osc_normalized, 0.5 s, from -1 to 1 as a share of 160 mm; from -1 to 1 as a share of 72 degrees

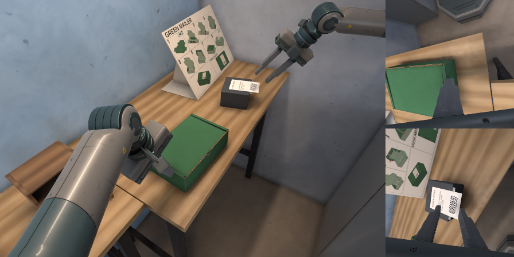R 575 -472 132, 55 17 -82, -78 -24 -58, 42. L 631 44 78, -2 -39 -92, 4 92 -39, 0. Base. Camera 353 309 574, 43 -60 -67, -83 -56 -3

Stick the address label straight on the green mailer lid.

[0.113, 0.044, -0.182, 0.001, 0.000, 0.008, 0.34, 0.000, 0.000, 0.000, 0.000, 0.000, 0.000, 1.00, 0.000, 0.000, 0.000]
